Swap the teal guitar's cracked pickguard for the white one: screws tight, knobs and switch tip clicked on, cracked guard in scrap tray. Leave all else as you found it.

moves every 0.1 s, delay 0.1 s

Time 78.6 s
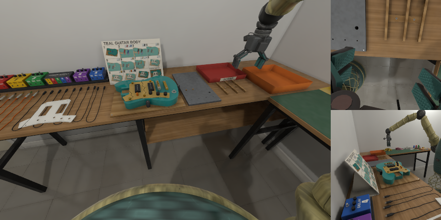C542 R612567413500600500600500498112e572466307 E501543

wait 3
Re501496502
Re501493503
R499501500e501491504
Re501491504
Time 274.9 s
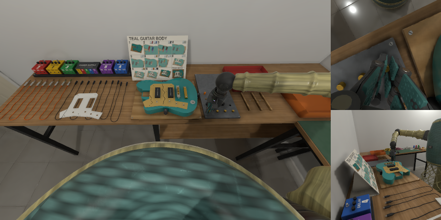C554 R572651361500600500424500565008e668552302 E507555

hold
R500501500500500500510
R500501500500500500509
hold
hold
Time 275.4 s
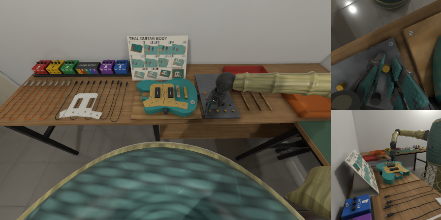C554 R572652361500600500424500565017e668552302 E507555

R499496500
R499490500
R499480499500501500500
R498467499e502488492
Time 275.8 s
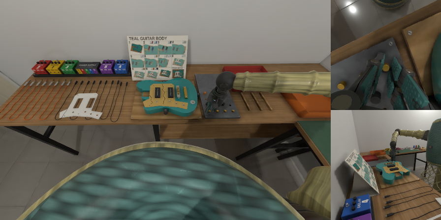C554 R572650361500600500424500565017e668552301 E507555

R492459501500505500505e498484497
R482458502500511499500e491479507
R469466504500518499508e481477521
R456477505500526499500e471477534
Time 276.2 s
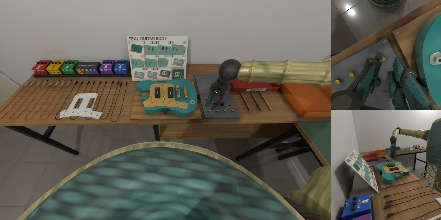C554 R568634361500600501430499572022e667544301 E507555

R447488506501532498509e462478544
R443496507501536498500e453480549
R443500507500536498508e451483547
R446502506500534499500e451487542
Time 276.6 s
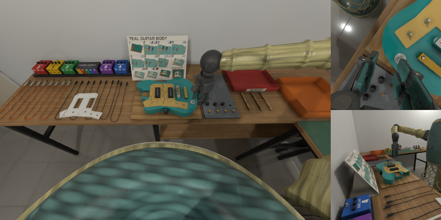C554 R546627364503600501470500595039e650534319 E507555

R454507505501529499504e457493535
R465513504501522499500e465499528
R477514502500514500500
R491508501500507501500
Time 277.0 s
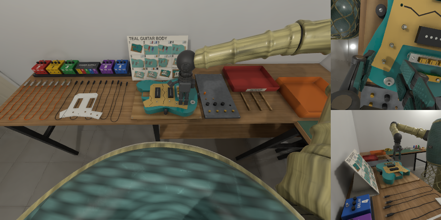C554 R526630366506600499514500599052e631531335 E507555

R499502500
hold
R500500500500499500500
hold
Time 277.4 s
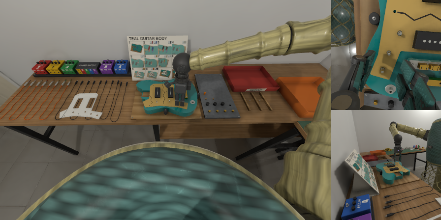C554 R523632366505600498520500598052e628531337 E507555

hold
R500513500
R500526500e496515508
R499523501
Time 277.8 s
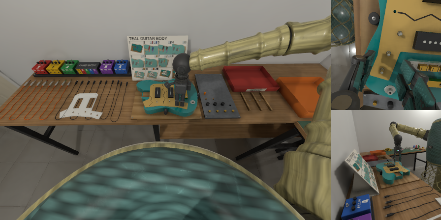C554 R523635366505600498519500598052e628532338 E507555

R500513501
R500504499
hold
R500504500500500499490
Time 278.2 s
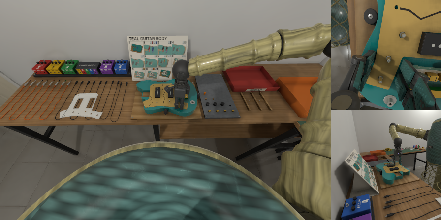C554 R523640367505600499519500598052e627536340 E507555

hold
hold
hold
R501505501500500499490
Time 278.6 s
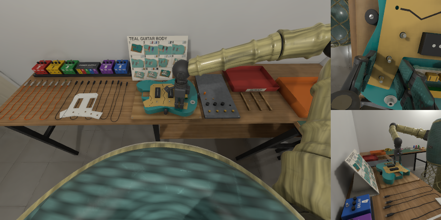C554 R523640367505600498519501598046e627536340 E507555

R501505501500500499490
R501505501500500499490
hold
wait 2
R500497500
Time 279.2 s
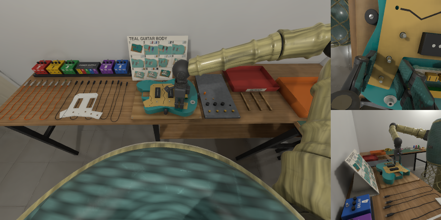C554 R523640367505600498519501598046e627536339 E507555

R500489500
R500481500e503492495
R501477500e508492492
R508470501e513487486
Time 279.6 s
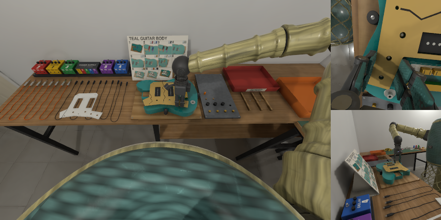C554 R524635366506600498519501598046e628533338 E507555

R516463503e518484480
R530469504e529489473
R543480506e535497469
R551491507e539505467
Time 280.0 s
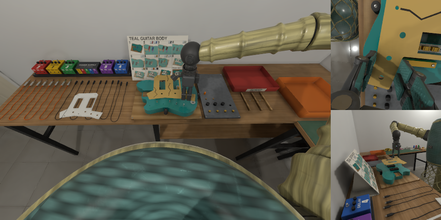C554 R534621368506600498519501598046e636527330 E507555

R554497508e538509466
R554500508e535510466
R553500508e533511466
R553499508e531511466
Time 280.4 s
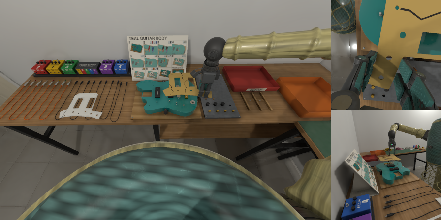C554 R557620371505600498518501598046e652531315 E507555

R554500509e528513467
R554500509
R553500509
R553499511e520512471
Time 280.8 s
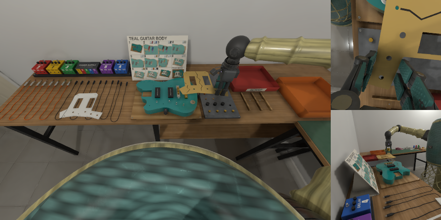C554 R581620375505600498518501598046e665536300 E507555

R553499512e517515475
R553500515
R552500517
R550499519
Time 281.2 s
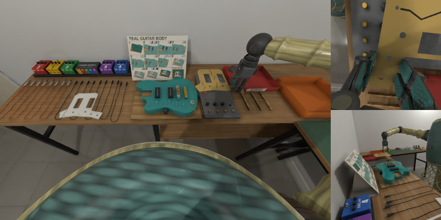C554 R605620381505600498519501598046e672542288 E507555

R549498521e506509491
R549499523
R549500524
R548499525
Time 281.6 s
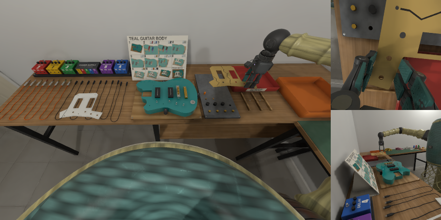C554 R628620391505600498518501598046e675545284 E507555

R547499526e499504505
R547499526e498506508
R548499527
R548499527
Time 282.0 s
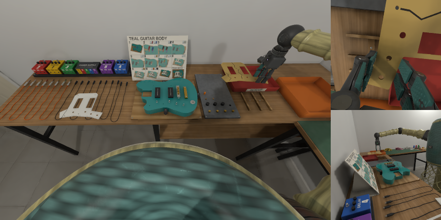C554 R650620401505600498519501598046e675546286 E507555

R547498527
R546499526e492504519
R545502525e491506521
R541510523e491510522
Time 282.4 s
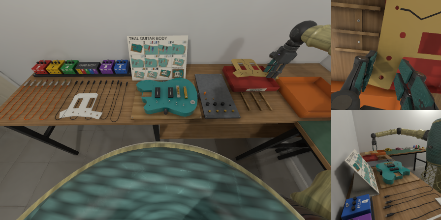C554 R671620413505600498519501598046e671547293 E507555

R534517520
R523524515
R513528510
R507529506
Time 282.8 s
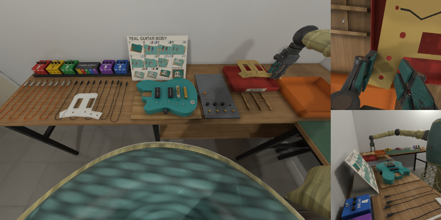C554 R685629420506600498519501598046e667552302 E507555

R502527503
R498517501
R498505500
R498498500500500501500
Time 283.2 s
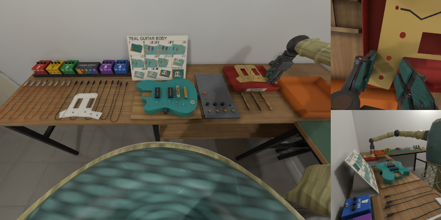C554 R686639421506600499519500598046e666556305 E507555

hold
hold
hold
R499509504e498508505
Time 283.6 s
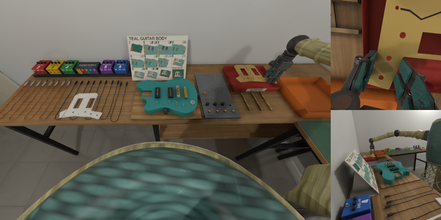C554 R686639421506600498519501598046e666556305 E507555

R499520507e496514509
R499528506501499500500
R499527502
R500518499
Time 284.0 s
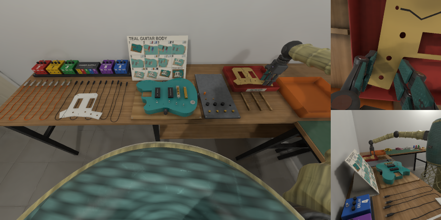C554 R686649423506600498518501598046e665561308 E507555

R499509499
R498505500
R499505500
hold
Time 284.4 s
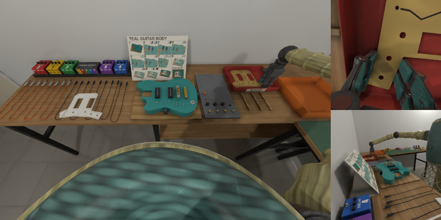C554 R686654423506600499518500598046e664563309 E507555

hold
R499501500500500500510
R499501500500500500507
hold
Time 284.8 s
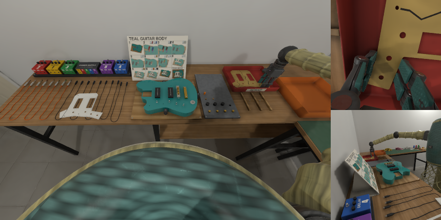C554 R687654423505600499518500598050e664563310 E507555

hold
hold
R500494499
R499488499
R499485500
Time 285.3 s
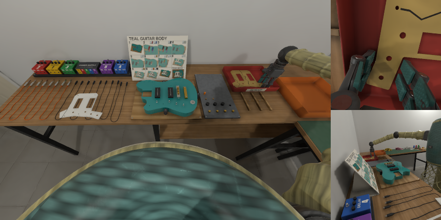C554 R687654423505600499518500598053e664563309 E507555

R499482500
R499472500e502491495
R497460499e503487494
R490454497e503481491
